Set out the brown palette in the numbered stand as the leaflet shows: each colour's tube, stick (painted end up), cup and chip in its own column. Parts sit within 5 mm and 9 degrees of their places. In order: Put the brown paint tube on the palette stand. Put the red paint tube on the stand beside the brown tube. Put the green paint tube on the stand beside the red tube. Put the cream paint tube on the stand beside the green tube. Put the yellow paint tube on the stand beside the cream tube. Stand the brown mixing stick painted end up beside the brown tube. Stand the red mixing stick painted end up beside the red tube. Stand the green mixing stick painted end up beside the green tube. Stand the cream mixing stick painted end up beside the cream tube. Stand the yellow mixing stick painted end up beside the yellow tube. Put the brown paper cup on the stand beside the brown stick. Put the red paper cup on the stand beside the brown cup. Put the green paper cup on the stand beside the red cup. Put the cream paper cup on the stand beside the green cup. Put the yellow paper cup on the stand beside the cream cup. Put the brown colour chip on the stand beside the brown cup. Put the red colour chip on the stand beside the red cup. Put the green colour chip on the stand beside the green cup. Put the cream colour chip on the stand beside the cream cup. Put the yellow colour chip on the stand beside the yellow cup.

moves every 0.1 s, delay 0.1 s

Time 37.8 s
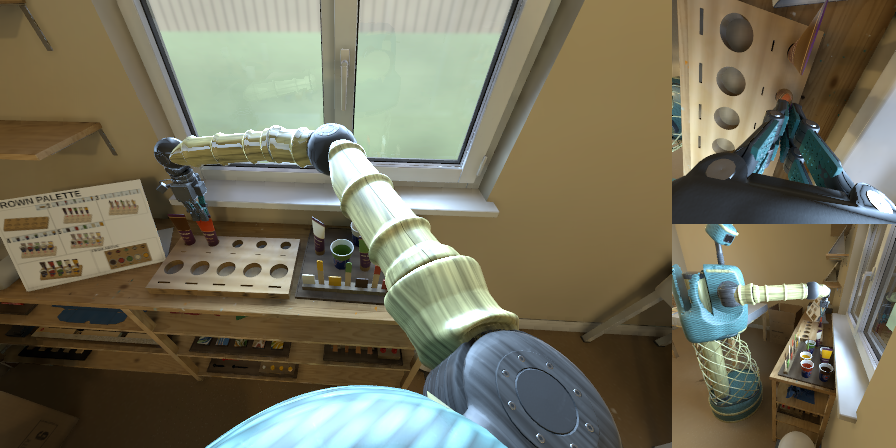C542 R385641423500600499505501600003e500566393 E463542

R500499500500500500500
hold
R500499499
R500492499
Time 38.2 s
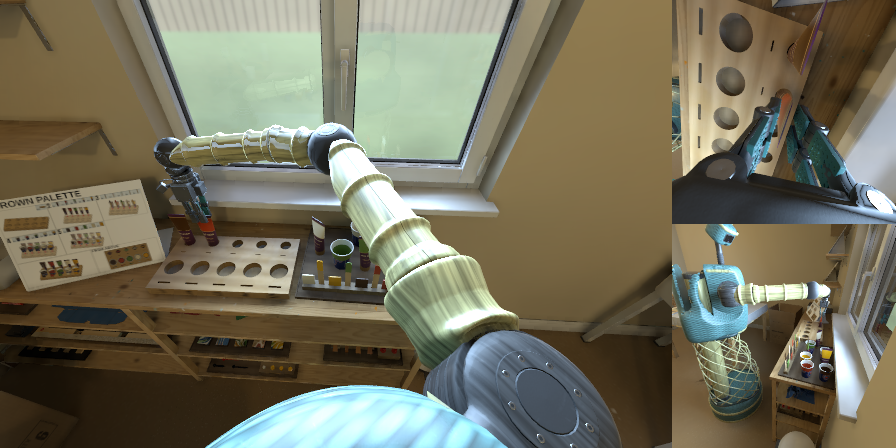C542 R385641423500600500505500600020e500565393 E463542

R501483499
R507477498
R517476497
R532479495
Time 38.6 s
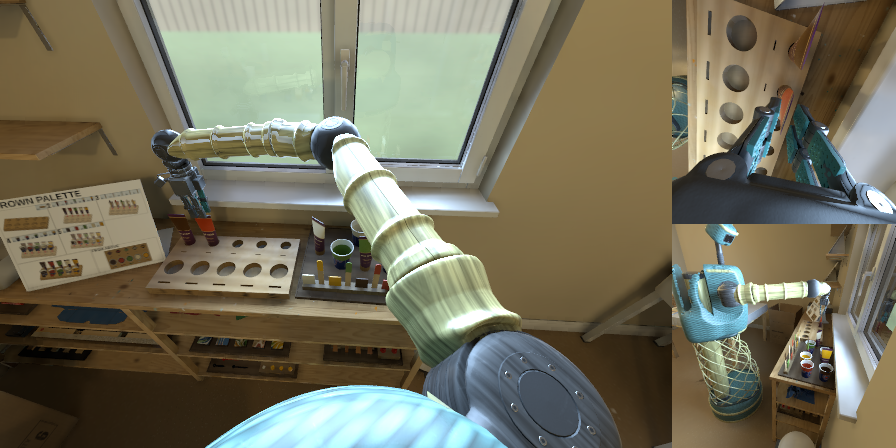C542 R387634422500600500505500600020e503562394 E463542

R545485492
R552489491499499500500
R554492490499498500508
R554494490499498499500
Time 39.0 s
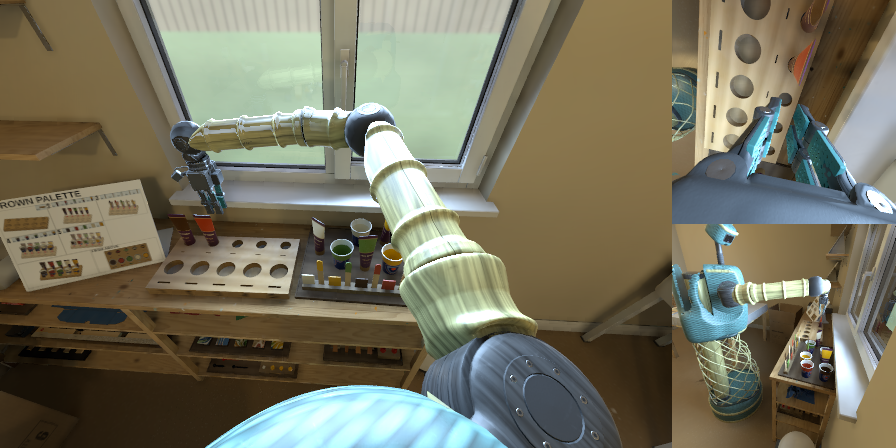C542 R406627419499600500503500600020e522556398 E463542

R554495490499497499500
R554496491499497499500e555499501
R554497491499497499500e554502499
R554498490499497499500e553504497
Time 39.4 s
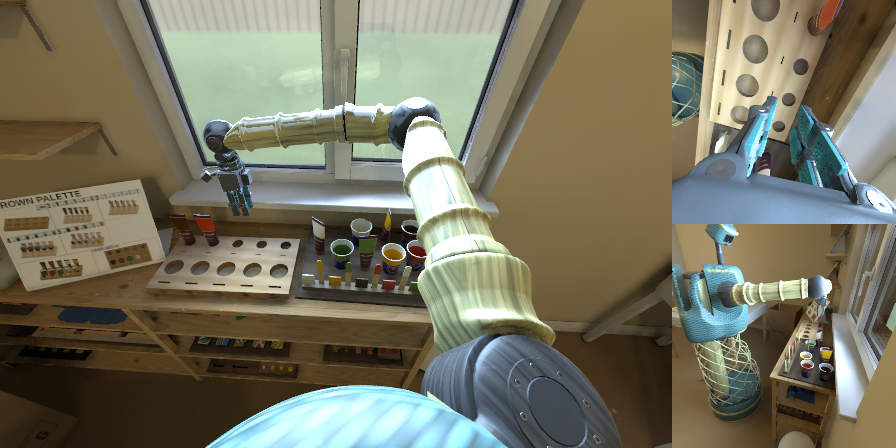C542 R429625415499600500500500600028e546554399 E463542

R554497490
R554497490499498499500
R554498490
R554499490500498499500
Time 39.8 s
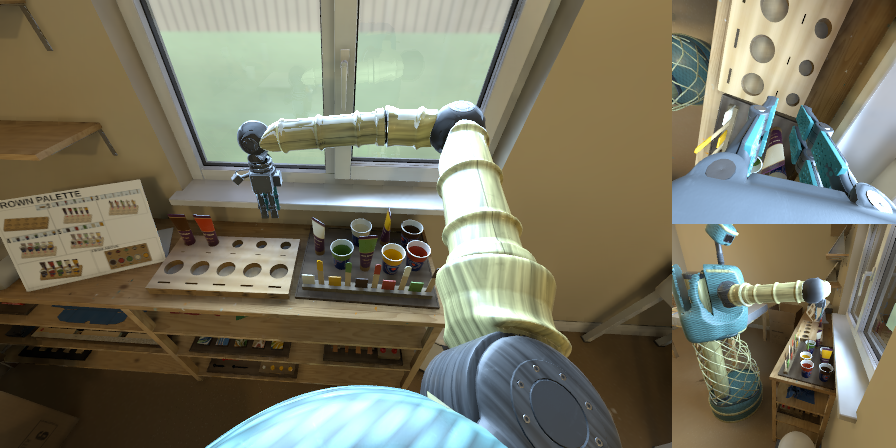C542 R453624411500600500496500600028e569555397 E463542

R554499490500498499500
R554499490499498499500
R554500490499498499500
R554500490499497500500e552514477
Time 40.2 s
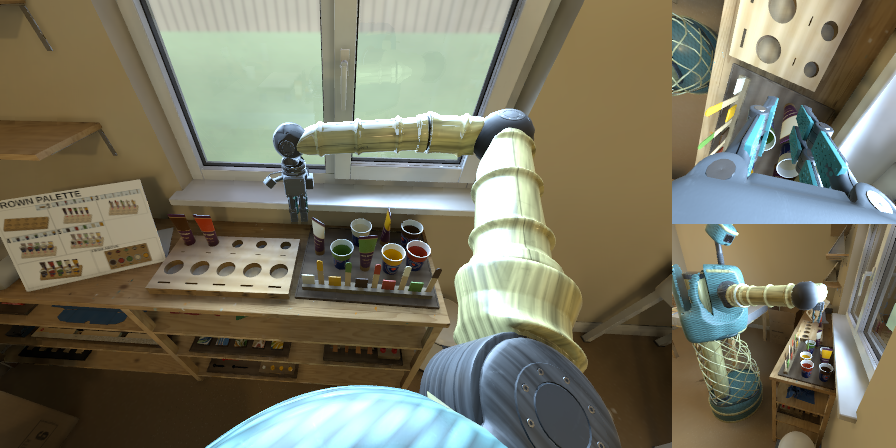C542 R476624407500600500493500600028e593557390 E463542

R555501490499497500500
R555502491500497499500
R554502490500497499500
R553503490
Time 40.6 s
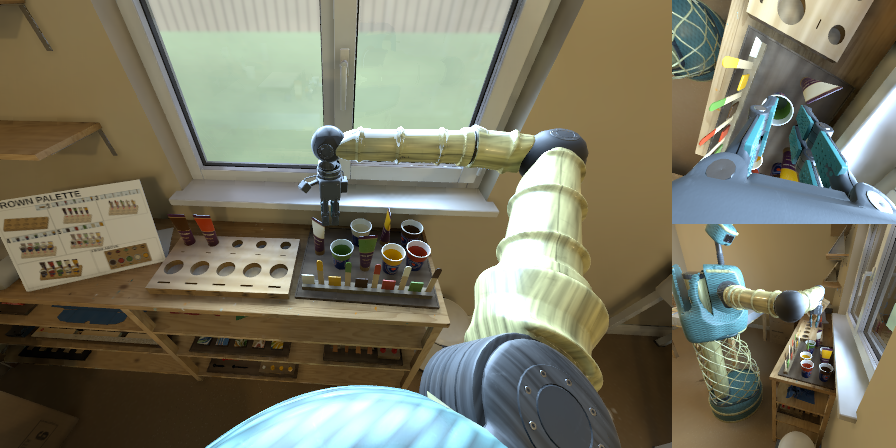C542 R500625403499600501489499599028e615563379 E463542

R553506490499499499500
R548510491
R540512493
R526512496
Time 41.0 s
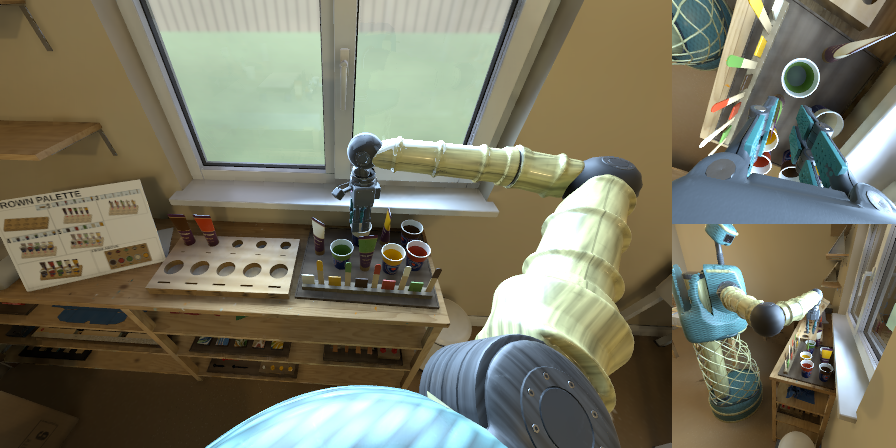C542 R521628399499600500487500599028e634571364 E463542

R512511498
R504509499
R501506500
R500503499
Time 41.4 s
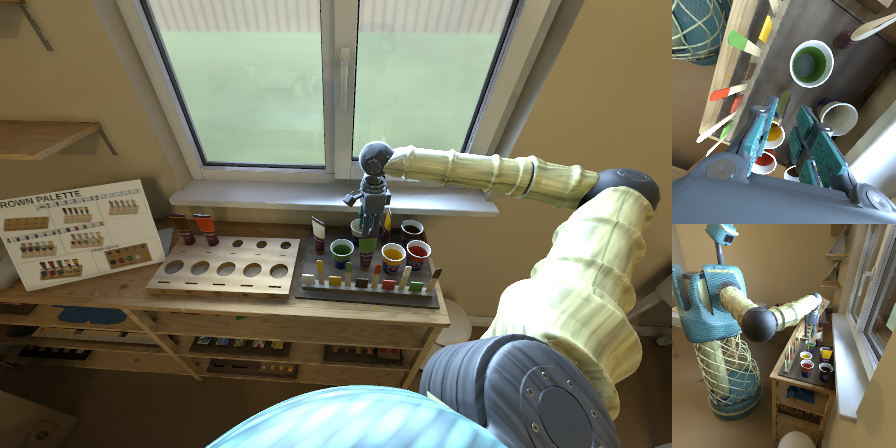C542 R527632399500600500487500599028e641574358 E463542

hold
hold
R499499500
hold
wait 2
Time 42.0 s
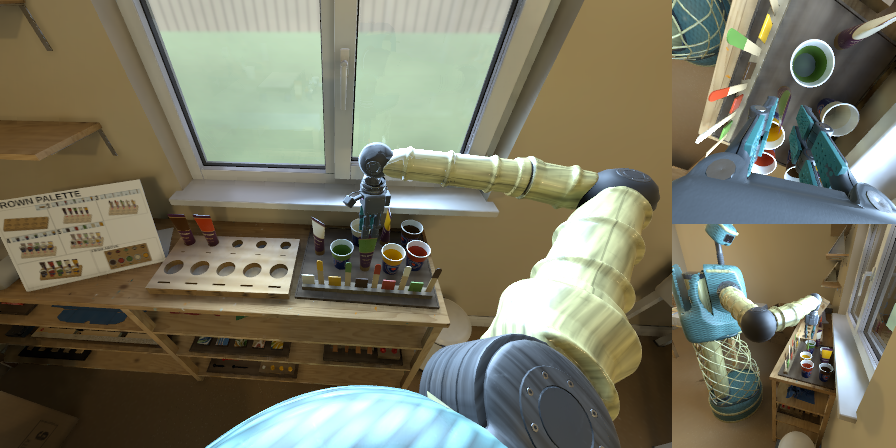C542 R527633399500600500487500599028e640574358 E463542

R500505500500500500488
R500511500
R500516500
R500517500501500500500
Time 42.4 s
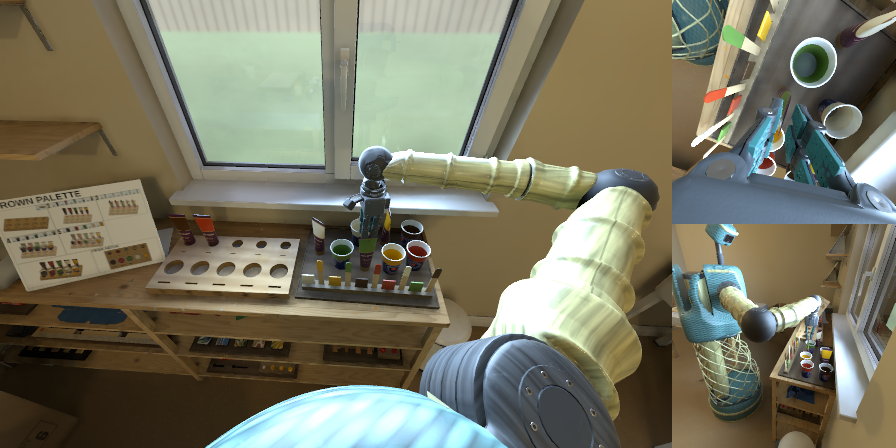C542 R527636399500600500487500599016e640574358 E463542

R500513500
R500507499
R500503499
hold
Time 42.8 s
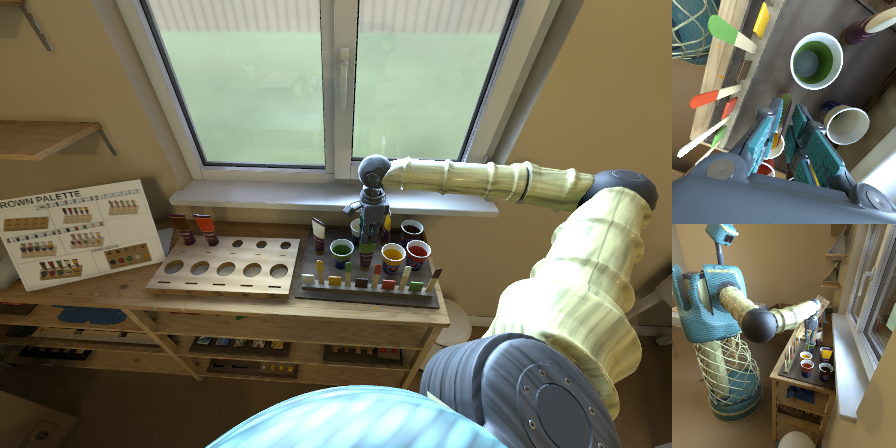C542 R527641399500600500488500599016e640575359 E463542

hold
R499499500500500500484
hold
hold
hold
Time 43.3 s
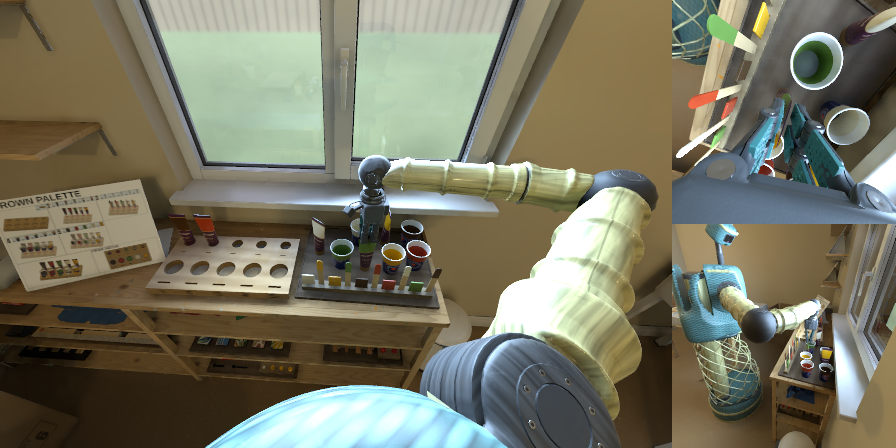C542 R527641399500600500488500599004e640575359 E463542

hold
hold
R500492499
R499481499
R497466500
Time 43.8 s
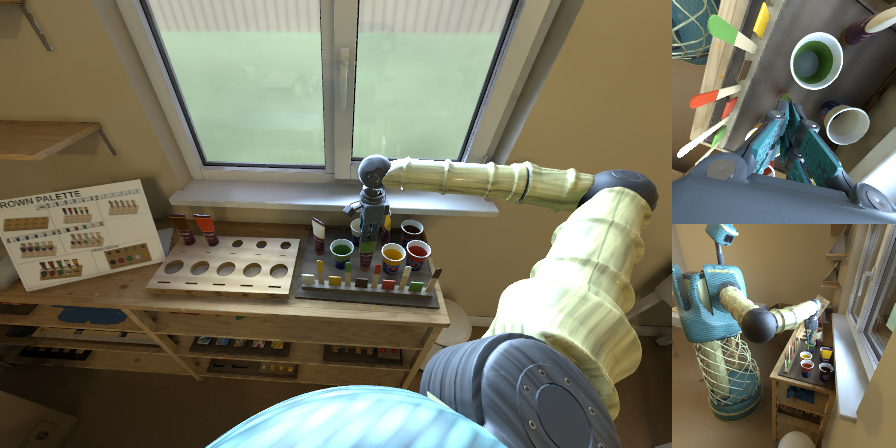C542 R527641399500600500488500599003e640575358 E463542

R495455500
R492449501
R488447502
R482449503
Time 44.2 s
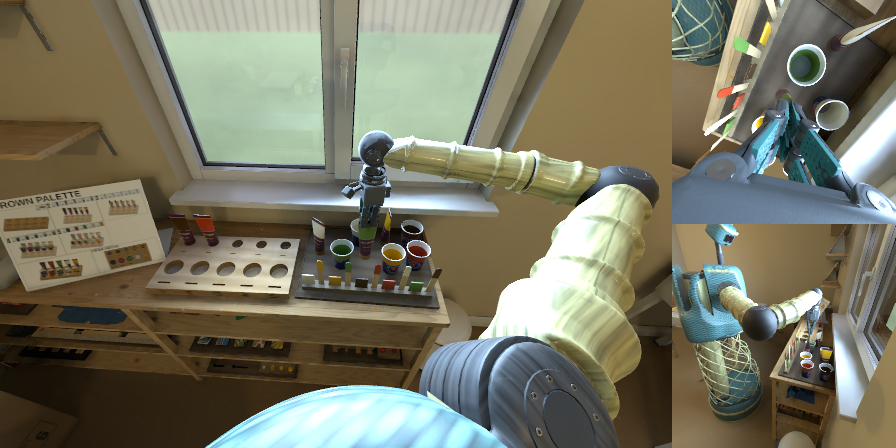C542 R525623399500600501488499599003e639572360 E463542

R476451504
R467456506e470479526
R460464507
R454475508500502500500
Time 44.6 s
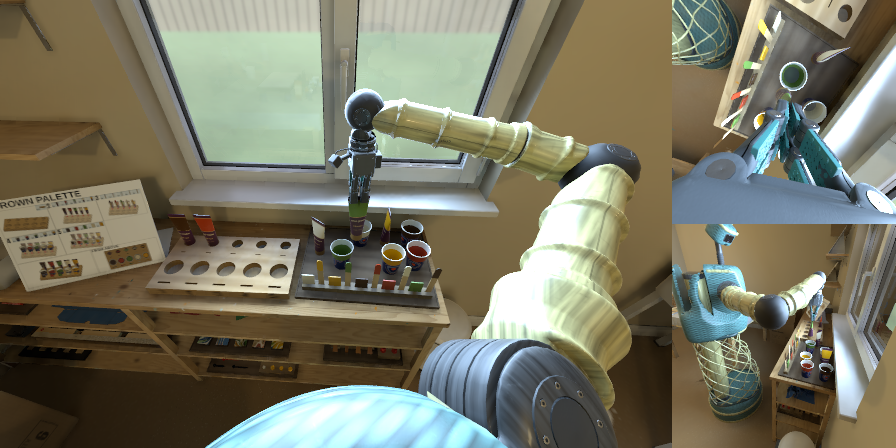C542 R515602401500600500488500599003e630564368 E463542

R450482509500503500500
R447491510500503500500
R446499510501503500500
R447505510501503501500e454490523
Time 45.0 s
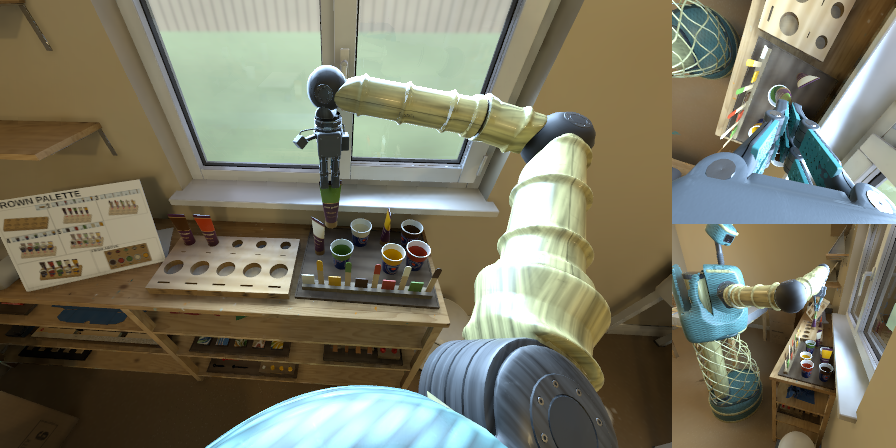C542 R497594405501600499490501600003e611553380 E463542

R448509510501503501500
R449514510501503501500
R449516509
R449517509501502501500
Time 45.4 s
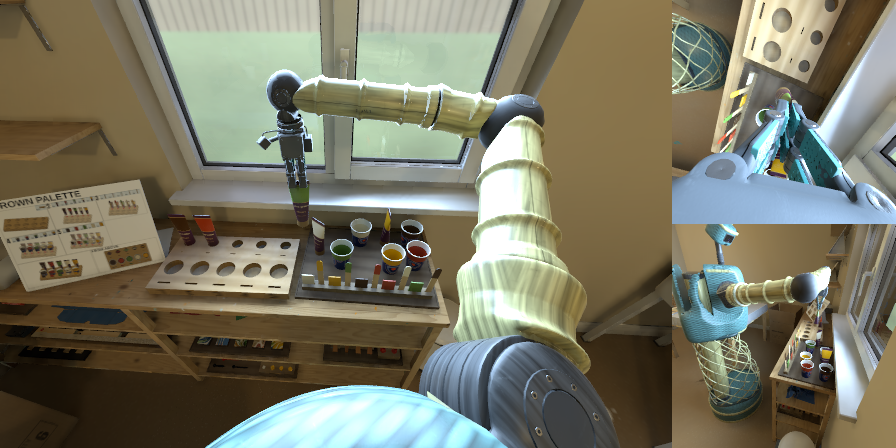C542 R472598410501600500495500600003e590549390 E463542

R449518509501503500500
R450519510
R450519510501502501500e454504510
R451520509501503501500e453509509
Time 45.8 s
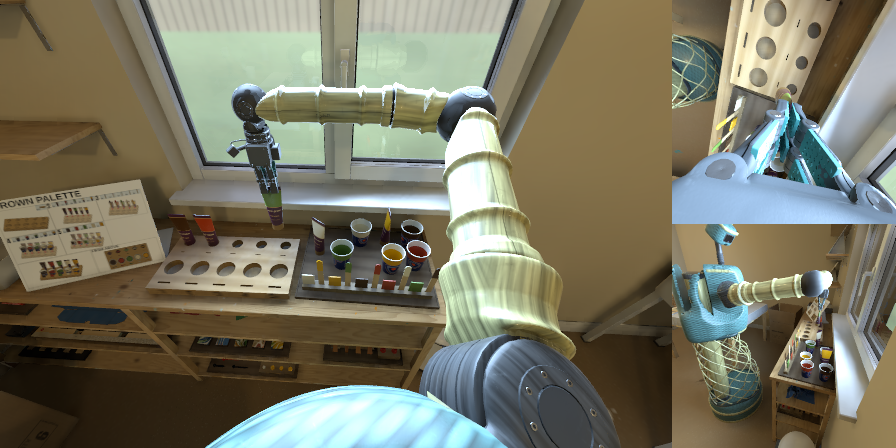C542 R450606414501600500499500600003e568547396 E463542

R451520509501503501500e452509507
R451522510501503501500e453506504
R452523510e451509503
R454524509501501500500
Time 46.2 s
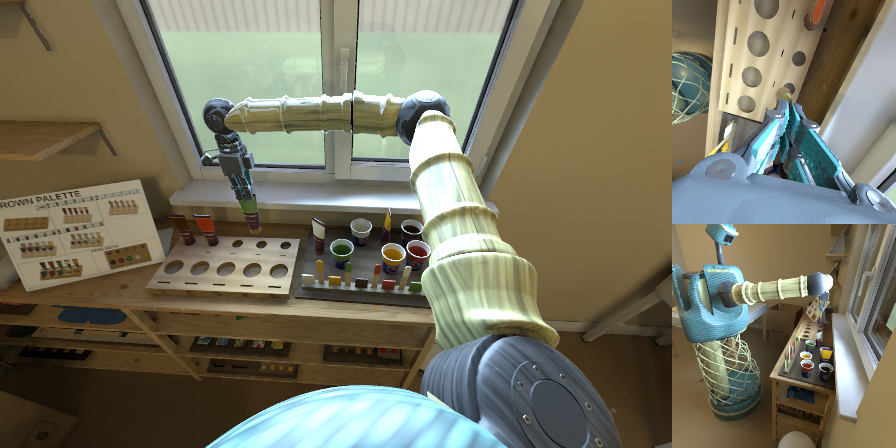C542 R428615418500600500503500600003e547551399 E463542

R458526508
R468525506
R479521505
R490516503
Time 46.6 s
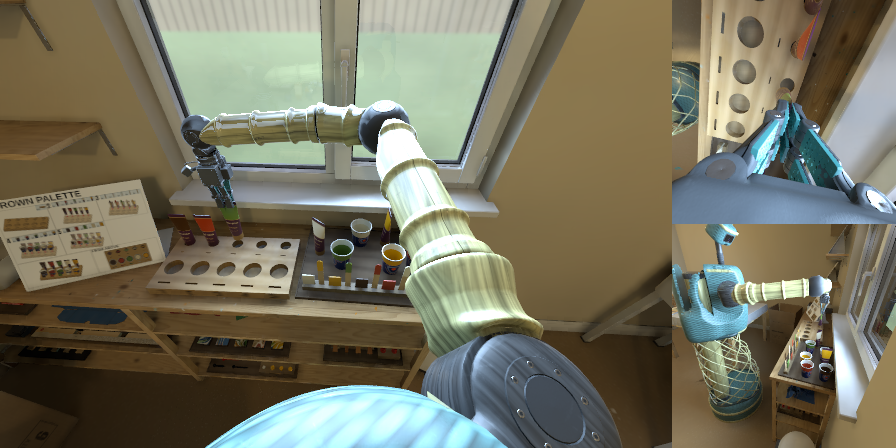C542 R410626421501600500504500600003e528556399 E463542

R497512501
R500508500
R501505500
hold
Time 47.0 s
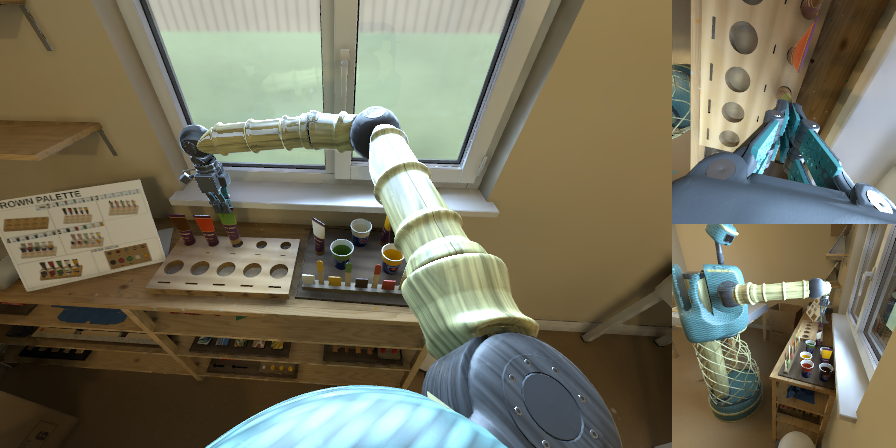C542 R407631422500600500504500600003e525559399 E463542

hold
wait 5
R501499500
hold
hold
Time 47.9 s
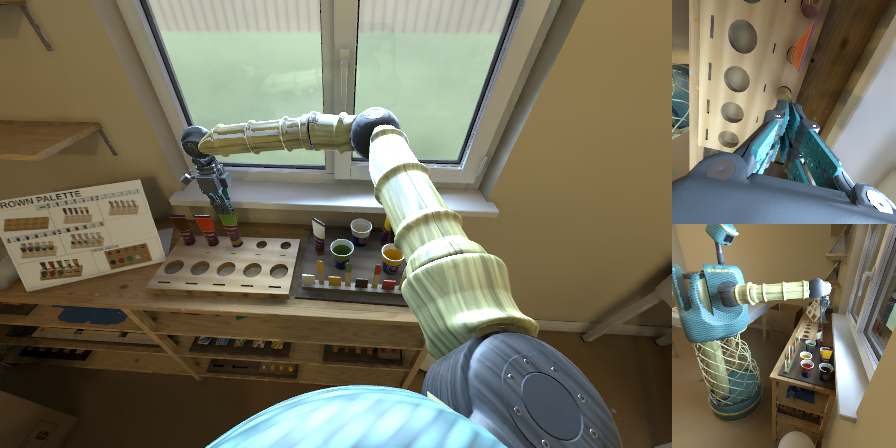C542 R408632422500600500504500600003e525559399 E463542

hold
R500506500500501500500
R500513500
R500517500
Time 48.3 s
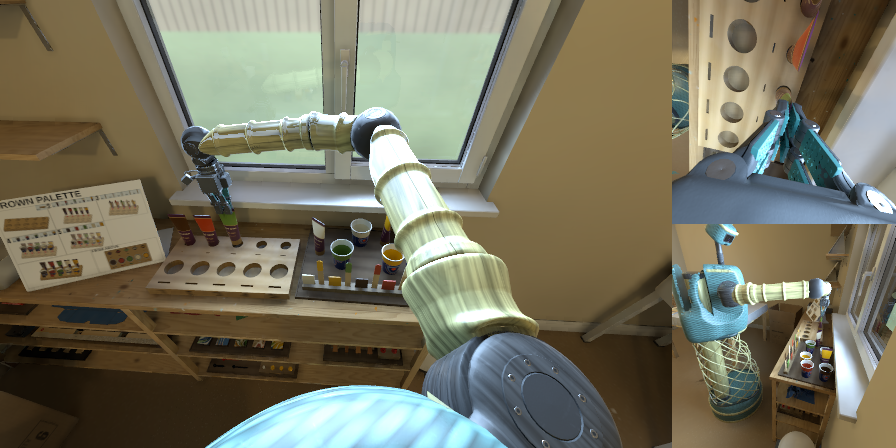C542 R408633422500600500504500600003e525559399 E463542

R500516500
R500512500
R500507499
R500503499
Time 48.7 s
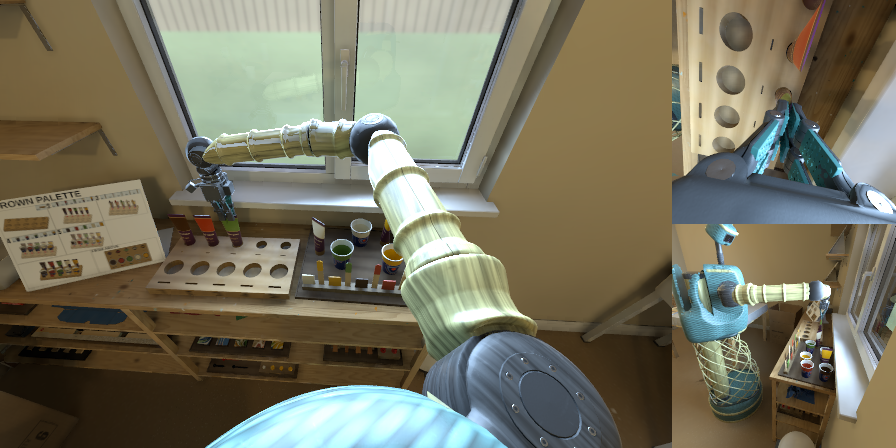C542 R408640422500600500505500600003e525562399 E463542

hold
hold
R499500500500500500514
hold
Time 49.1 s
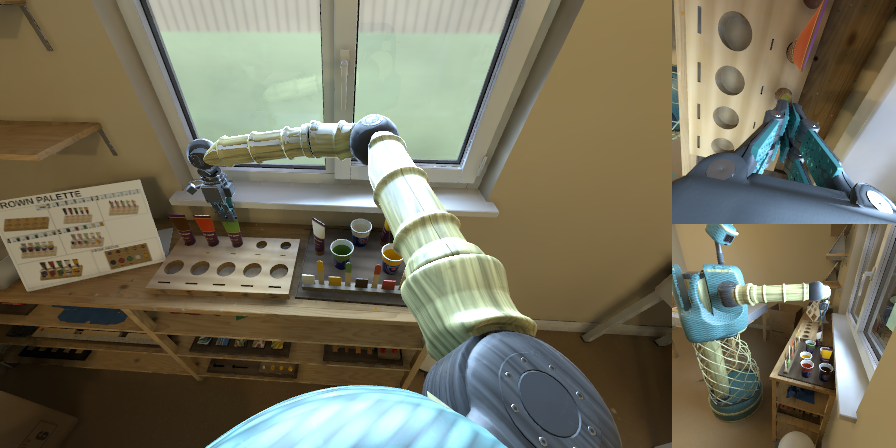C542 R408641422500600500505500600003e525563399 E463542

hold
hold
R500496499
R500488499
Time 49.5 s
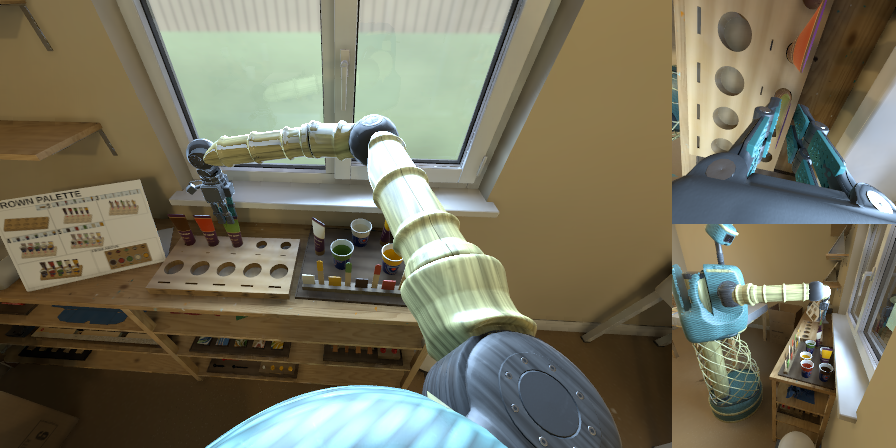C542 R408641422500600500505500600020e524563399 E463542

R503480499
R508474499
R519475499
R532480498
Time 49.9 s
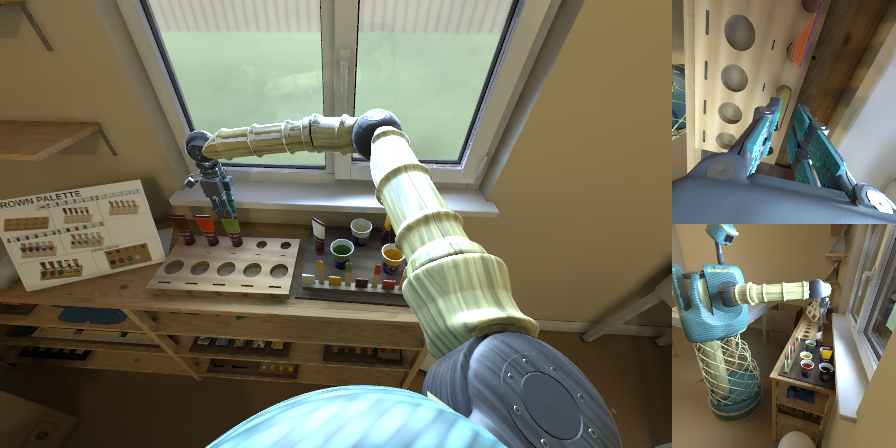C542 R409634422500600501505499600020e527559399 E463542

R539485498500503500500e541495502
R538490497500509500500
R538494497499515500508
R542495497499517500500
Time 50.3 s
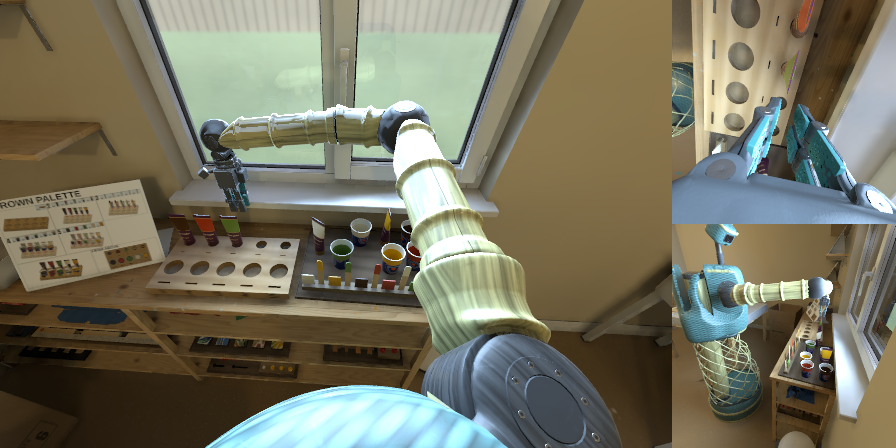C542 R424627421499600501511499599020e542556400 E463542

R548495496499517499500
R551496496499516499500
R552497497499515499500
R552499496500515500500e550505491
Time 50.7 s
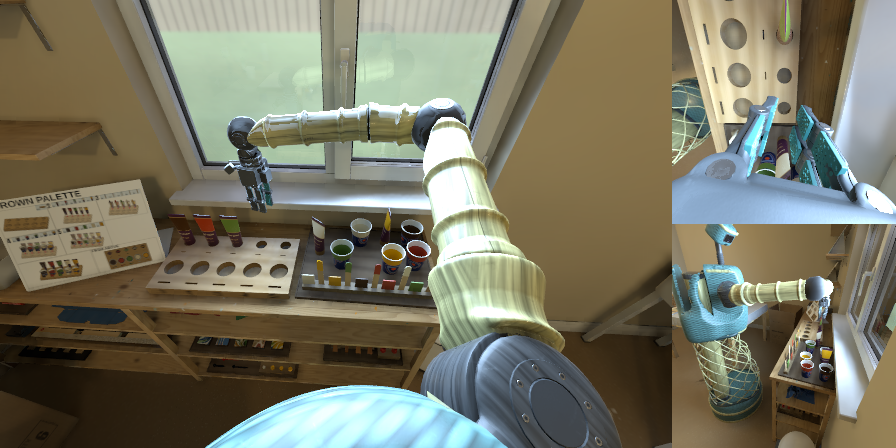C542 R444625420500600501535500594028e562554398 E463542

R550499496500516500500
R547500497499517499500
R543502497499516499500
R539504497499512499500
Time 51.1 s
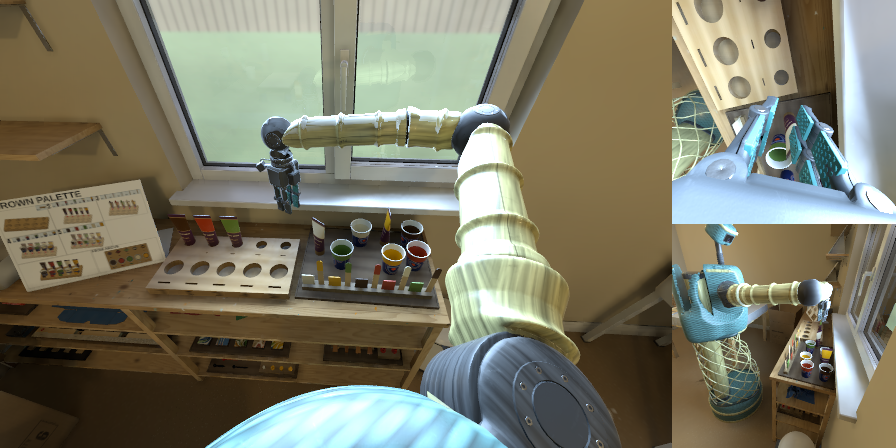C542 R465624419499600501556500583028e583556393 E463542

R536507497500507499500
R534511497500503500500
R526514498
R514514499
